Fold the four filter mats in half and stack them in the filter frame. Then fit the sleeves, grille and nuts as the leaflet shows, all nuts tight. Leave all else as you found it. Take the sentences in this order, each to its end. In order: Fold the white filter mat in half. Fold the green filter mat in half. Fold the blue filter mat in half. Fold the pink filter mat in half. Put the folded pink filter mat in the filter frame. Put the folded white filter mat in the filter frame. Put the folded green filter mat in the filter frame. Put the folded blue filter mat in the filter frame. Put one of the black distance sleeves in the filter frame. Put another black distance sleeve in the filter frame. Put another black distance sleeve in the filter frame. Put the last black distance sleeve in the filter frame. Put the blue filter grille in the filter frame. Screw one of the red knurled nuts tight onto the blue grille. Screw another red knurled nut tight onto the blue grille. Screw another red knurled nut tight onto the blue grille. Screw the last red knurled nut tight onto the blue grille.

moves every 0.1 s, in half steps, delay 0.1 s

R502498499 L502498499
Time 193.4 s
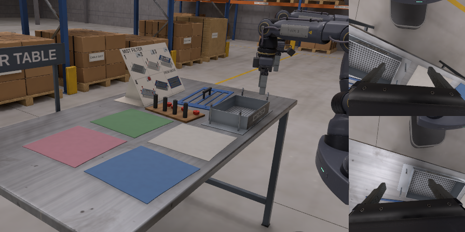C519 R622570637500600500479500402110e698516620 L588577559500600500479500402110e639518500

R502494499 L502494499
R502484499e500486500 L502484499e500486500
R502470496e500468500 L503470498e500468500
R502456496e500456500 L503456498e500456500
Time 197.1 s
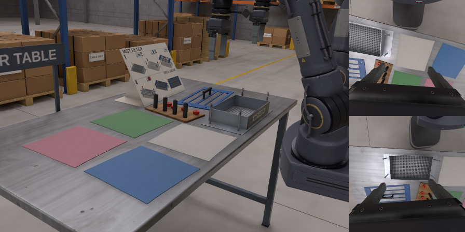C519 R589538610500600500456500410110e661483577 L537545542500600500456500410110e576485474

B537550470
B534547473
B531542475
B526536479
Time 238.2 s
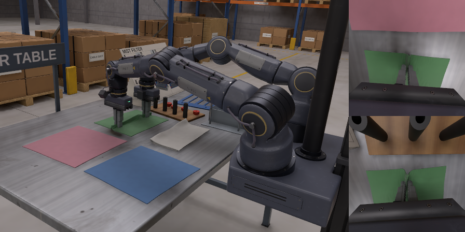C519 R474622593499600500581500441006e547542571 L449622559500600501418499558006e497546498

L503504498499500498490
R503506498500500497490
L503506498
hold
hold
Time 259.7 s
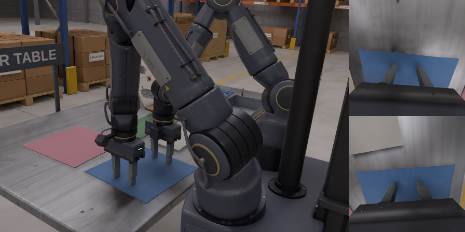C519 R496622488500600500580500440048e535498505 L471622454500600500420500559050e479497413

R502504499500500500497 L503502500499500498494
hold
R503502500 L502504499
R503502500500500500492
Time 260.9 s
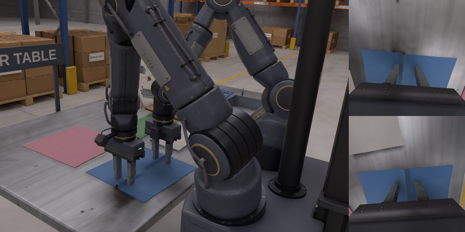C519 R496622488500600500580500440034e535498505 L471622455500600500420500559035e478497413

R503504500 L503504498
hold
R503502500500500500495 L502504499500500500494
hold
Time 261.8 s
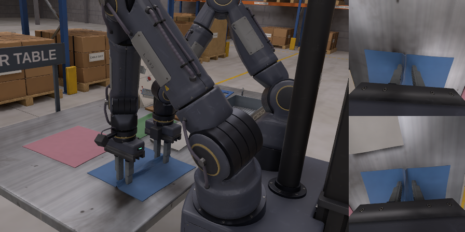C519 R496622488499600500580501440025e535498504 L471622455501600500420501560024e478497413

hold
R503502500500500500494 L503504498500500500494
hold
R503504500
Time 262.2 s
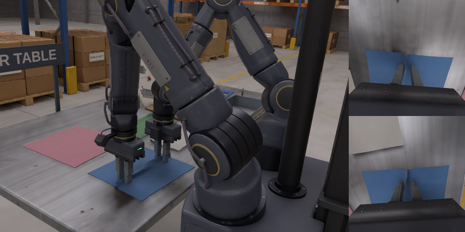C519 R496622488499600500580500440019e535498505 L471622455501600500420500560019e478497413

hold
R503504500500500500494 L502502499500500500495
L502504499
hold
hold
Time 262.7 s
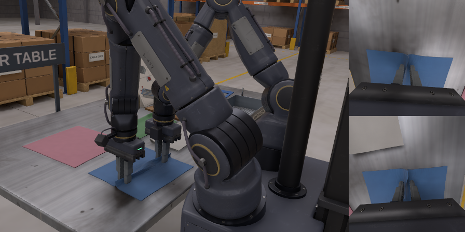C519 R496622488499600500580500440015e535498505 L471622454501600500420500560015e478497413

R503502500500500500494 L502504499500500500494
hold
R503504500
hold
R504504499500500500497 L502502499500500500496
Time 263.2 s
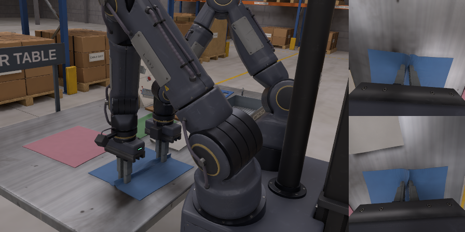C519 R495622489499600500580501440009e535498505 L471622454501600500420500560011e478497413

R504504499500500500504
R504504499500500497509 L500504497
hold
R504504499500500500490
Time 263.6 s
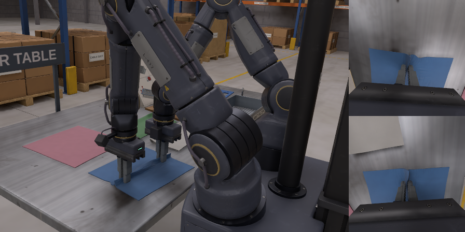C519 R495622489499600500580501440006e535498505 L471622455501600501420500560007e478497413

hold
hold
hold
hold
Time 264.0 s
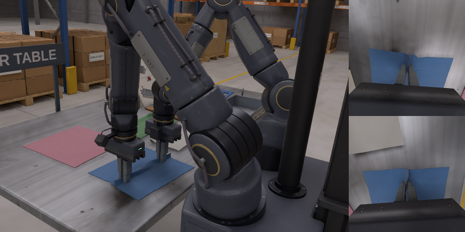C519 R495622488499600500580501441005e535498505 L471622455501600501420500560007e478497413

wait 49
R504494499 L500496497
R504484499500502497500 L500488497498498501500
R504476499 L500478497
R503472500 L502472499
R503468500 L502466499500500500490
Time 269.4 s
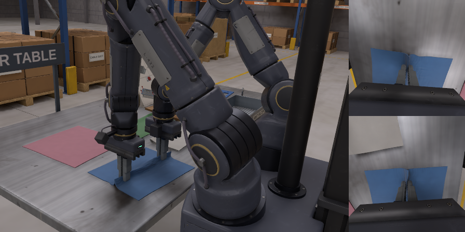C519 R496619488500600500580500440005e537496505 L471620454500600500419500559006e480496412

R504464499 L503464498
R503460498 L503460498498500501500
R506460498500498497500 L503460498
R506458498 L503458498
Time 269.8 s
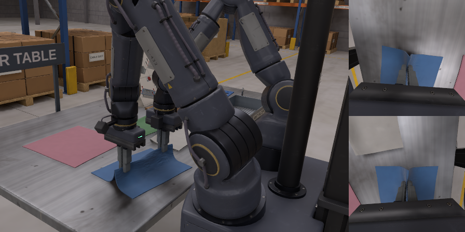C519 R496612488500600500580500440005e543493506 L471612454500600500419500559005e483493406

R505456496 L505456496
R506456495 L506456495
R511458494 L509456493
R512458493 L512458493
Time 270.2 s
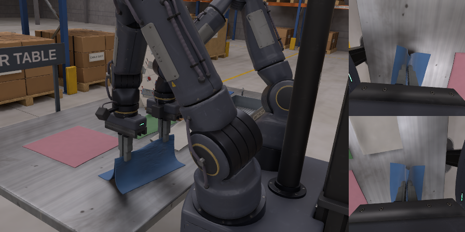C519 R497603488501600500580499441005e549490506 L472604453500600499419500559005e487489401

R514460492 L514462492
R514466489 L513468490
R516470488 L516470488
R517474486 L520474487
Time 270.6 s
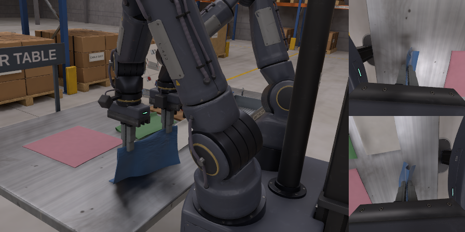C519 R499595486501600500580499441005e556487505 L474596452500600499419500559005e492487395

R520478487 L520478487
R519484488 L519482488
R517488489 L517486489
R511490494 L511492491
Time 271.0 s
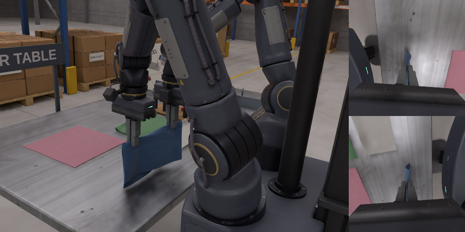C519 R503591483501600500580499440005e561485505 L477591449500600499419500559005e496485390

R505496496
hold
R502500499
hold
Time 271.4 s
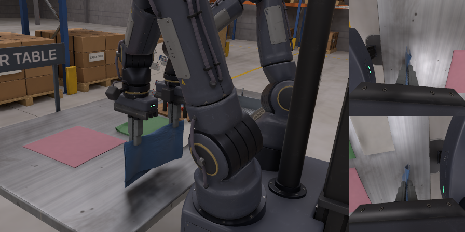C519 R504590483501600500580499441005e562485504 L479590448500600499419500559005e497485389

hold
hold
hold
hold
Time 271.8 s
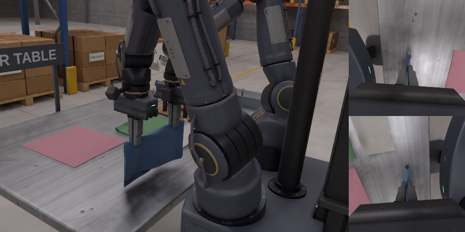C519 R504590483501600500580499441005e563485504 L479590448500600499419500559005e497485389

hold
hold
hold
hold
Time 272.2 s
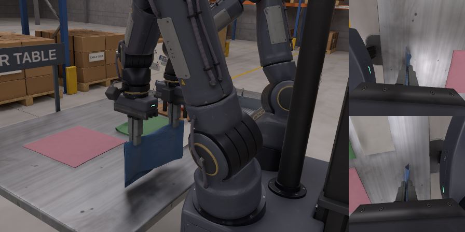C519 R504590483501600500580499441005e563485504 L479590448500600499419500559005e497485389

hold
hold
hold
hold
R500506503 L498504501
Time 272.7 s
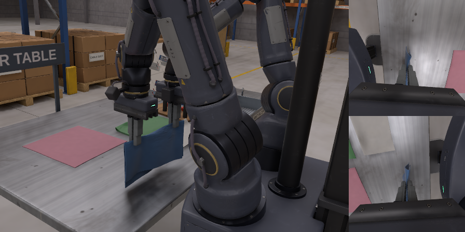C519 R504590483501600500580499441005e563485504 L479590448500600499419500559005e497485389

R497512505 L495510504500500497500
R494516505499500498500 L492514506499500496500
R492516506498500497500 L491516507496500495500
R490516510495500497500 L489516509496500495500
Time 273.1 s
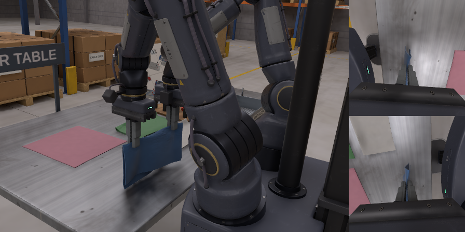C519 R503593483502600499580498441005e560485505 L477592449502600499419502559005e495485391

R487516513495502497500 L487516510496500495500
R484516512495502494500 L484516512495500494500
R483516514497500492500 L483516514494500492500
R481516515494500492500 L481516515494500492500
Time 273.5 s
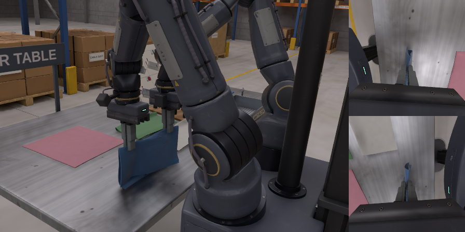C519 R499596486506600495580493440005e555488507 L474596452506600495420508559005e490487396

R481514515493500491500 L481514515494500492500
R481514515493500491500 L481514515493500491500
R481514515493500491500 L478514515493500488500
R480514516491500489500 L478514515493500488500
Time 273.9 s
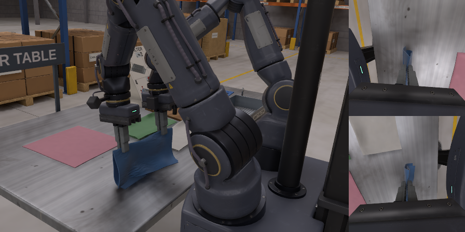C519 R495599489512599491579485441005e548492510 L470600455513599490420516558005e483492403

R480516516493500488500 L481516515491500489500
R481518515493500488500 L481518515491500489500
R481518515491500489500 L480518513491500489500
R481520515491500489500 L480520513491500489500
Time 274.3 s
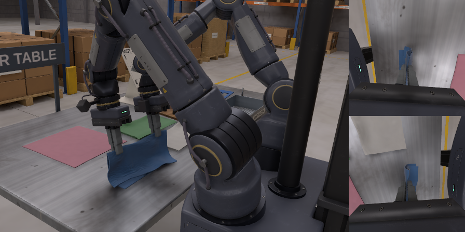C519 R490603493521597485577474442004e540498513 L465603459521596485422526557005e477497409

R483522514491500489500 L483522514493500491500
R483522514493500491500 L484522512493500491500
R483522514493500491500 L484522512493500491500
R484522512493500491500 L484522512493500491500
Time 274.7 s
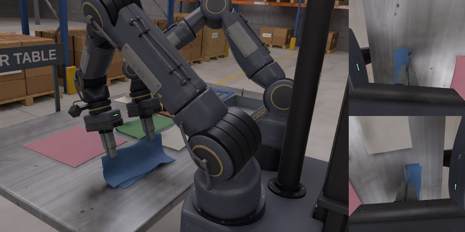C519 R486608496528594479575465444004e533505516 L461608462528594479425535555005e471504416

R486522511493500491500 L483522511493500491500
R486522511494500492500 L486522511494500492500
R486520511495500491500 L486520511494500492500
R487520510495500491500 L487520510494500492500
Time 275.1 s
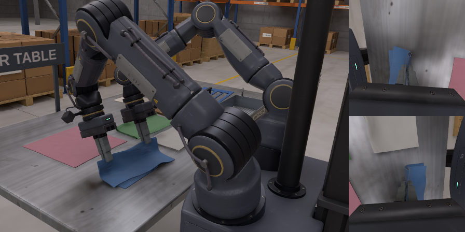C519 R482613498534591474573458446004e527512518 L457613464534590475427543553005e466512422

R487520510495500494500 L487518510495500494500
R490518510496500495500 L489516509496500495500
R492514509496500495500 L491514507496500495500
R492512506496500495500 L491514505
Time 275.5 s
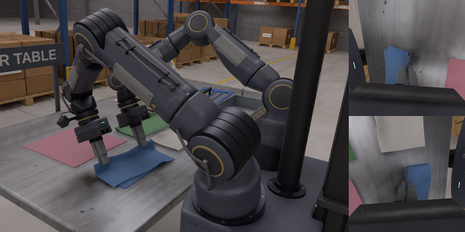C519 R480617501538588472570453447004e522519520 L454617467538588472429548552005e463519426

R492510506 L491512505498500497500
R495506504
hold
hold
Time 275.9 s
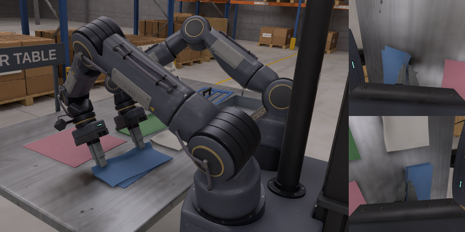C519 R478619502540587470570451448004e520523520 L453619468540587470430550551005e462523429

hold
L502500499500500500519
hold
hold
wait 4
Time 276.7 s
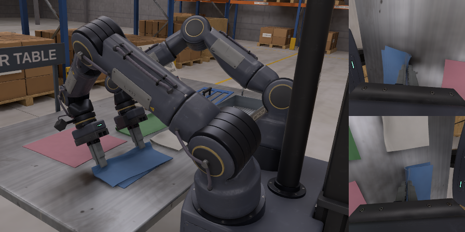C519 R478619502539587471570451448004e520523520 L453619467540587471430550551008e462523429

hold
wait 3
R503500498499500498500 L500496500
L498492501
R502498499 L495486504
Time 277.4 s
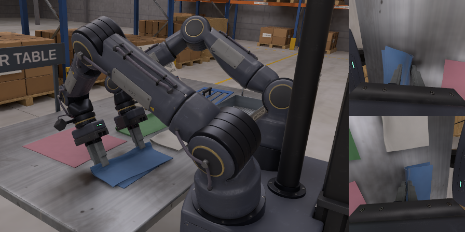C519 R478619502540587470569450448004e520523520 L453619467540587470430550551024e462523429

L495482507
L492478506
L491474507
L489472509
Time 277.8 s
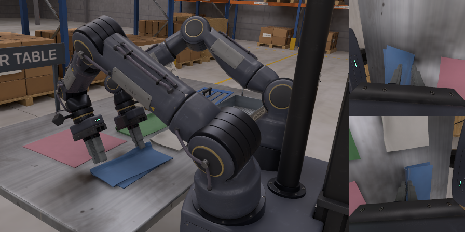C519 R478619502540587470569450448004e520524520 L451615469540587470430550551024e462523429

L491472507
L495482504
hold
hold
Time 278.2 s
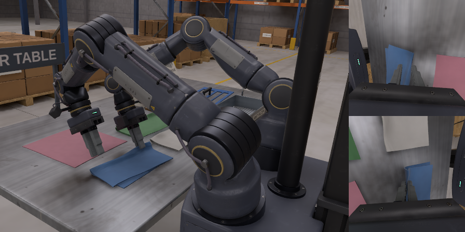C519 R478619502540587470569450448004e520524520 L449611470540587470430550551024e463522429

hold
L503492498504502505500
L503488495507504509495
L505484491510504513500
L509486485512504516491
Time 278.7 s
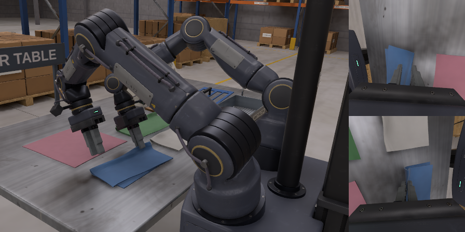C519 R478619502540587470569450448004e520524520 L449609470536589473429545554024e464519428

L514486482514506517500
L517488479515506519496
L519492475516506520500
L522496470516506520500
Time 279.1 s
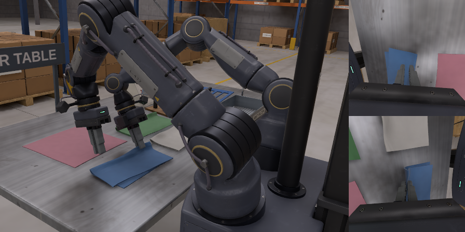C519 R478619502540587470569450448004e520524520 L452607466523595481426530561011e468509420

L525500467516506520500
L528504465516504518496
L530510464515504516500
L530512461514502514495
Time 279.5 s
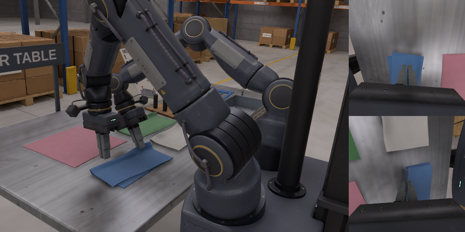C519 R478619502540587470569450448004e520524520 L457608459509599492426512566003e475499410

L531512465513502513500
L526512469509502511500
L516508482505502506500
L508502494
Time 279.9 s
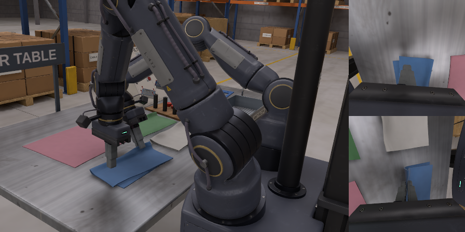C519 R478619502540587470569450448004e520524520 L462610452500600500426501568000e480494403

hold
hold
L502516499
L502534499
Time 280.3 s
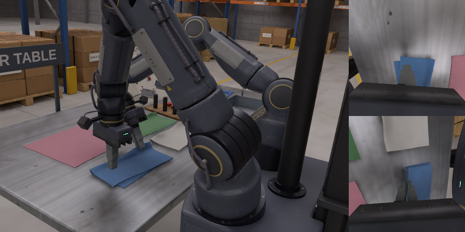C519 R478619502540587470569450448004e520524520 L463611452500600500427500568000e481493403

L502544499
L502540499
L503526498
hold
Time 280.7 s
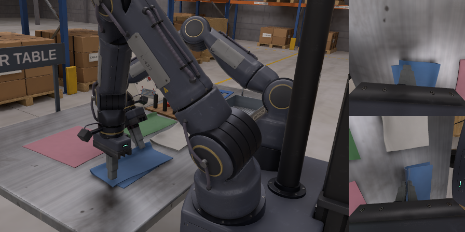C519 R478619502540587470569450448004e520524520 L463619452500600500427500568000e477497407

hold
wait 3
L500500500
hold
L502502499
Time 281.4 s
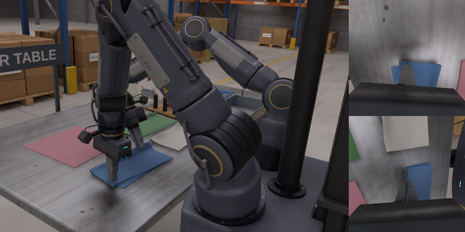C519 R478619502540587470569450448004e520524520 L463620452500600500427500568000e476497408

hold
L503502500
hold
hold
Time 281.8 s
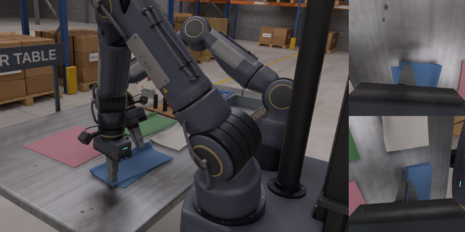C519 R478619502540587470569450448004e520524520 L463621452500600500427500568000e476498408

L502500499
L502502499
L504502499498498501500
L507502499
L509502498500498500500
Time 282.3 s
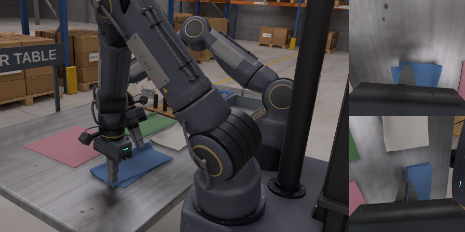C519 R478619502540587470569450448004e520524520 L463621452500600500426500567000e476498409

L509502498
L509500498500496500500
L510500500
L510500500500496500500
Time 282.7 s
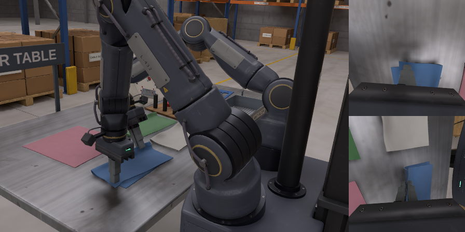C519 R478619502540587470569450448004e520524520 L465621452500600500425500566000e477498410

L509500498
L509500498500498500500
L509500498500498500500
L510500500500496500500
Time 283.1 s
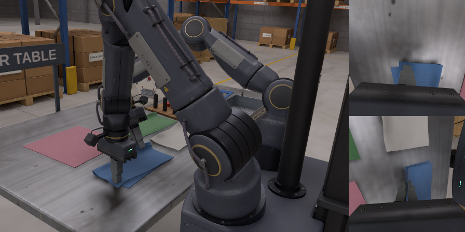C519 R478619502540587470569450448004e520524520 L466621452500600500424500564000e477497410

L510500500
L510502500500498500500
L509500498500498500500
L509500498500496500500
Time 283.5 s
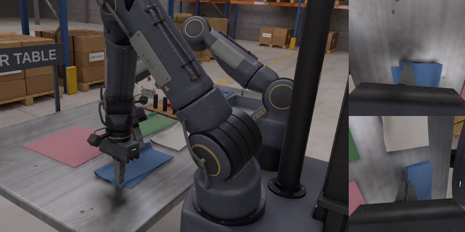C519 R478619502540587470569450448004e520524520 L468621452500600500422500563000e478497411

L509500498
L510502500500498500500
L509500498500498500500
L509500498500496500500
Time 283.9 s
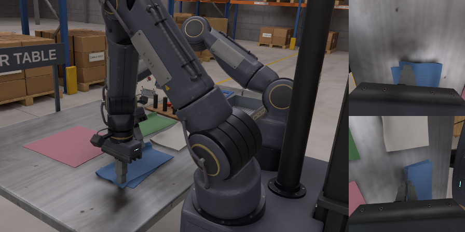C519 R478619502540587470569450448004e520524520 L469621452500600500421500561000e479496411

L509500498
hold
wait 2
R502500499500500500520
L502496499
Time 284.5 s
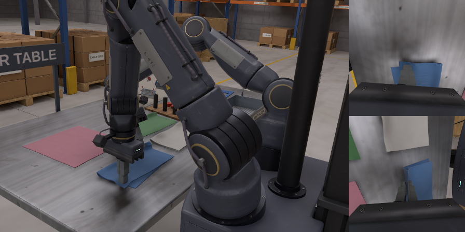C519 R478619502540587470569450448004e520524520 L470621452500600500420500560000e479496411

L502494499
R503498500 L502490499
R501496502 L503488500
R498492501 L503486500
